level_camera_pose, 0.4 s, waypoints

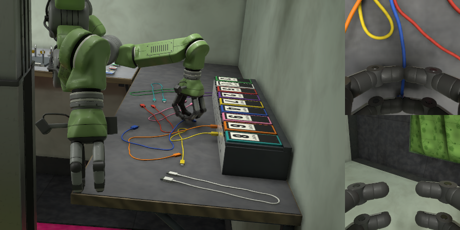R -116 393 715, 12 91 -39, -10 40 91, 26, tips 18 -21 130, 18 21 130, -18 21 130, -18 -21 131. L 93 502 1489, -1 100 0, -79 -1 62, 0, tips 18 7 132, 18 -5 132, -18 -6 129, -18 6 129. Base. Camera 523, 3 31 95, 100 -8 0
R471598429512591461490540591026t500500500i500500500m500500500r500500500 L523626622499600500421499562000t500500500i500500500m500500500r500500500 B500500500

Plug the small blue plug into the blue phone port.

L523630621500600500422500562000t500491494i500515490m500510494r500489494
